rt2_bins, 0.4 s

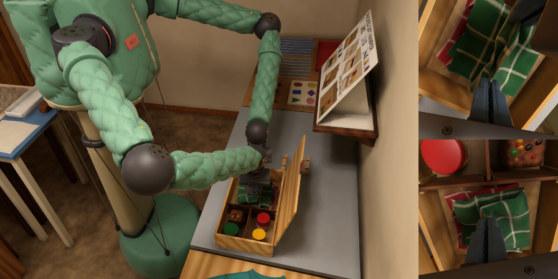R 635 -217 102, -1 10 -99, -99 -15 0, 3. L 623 -123 99, 0 -11 -99, -95 -30 3, 3. Base. Camera 801 -1072 1129, -27 71 -65, 96 28 -10

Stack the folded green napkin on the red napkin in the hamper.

0 145 128 94 128 129 126 244 144 128 95 128 126 126 252 128 128 128
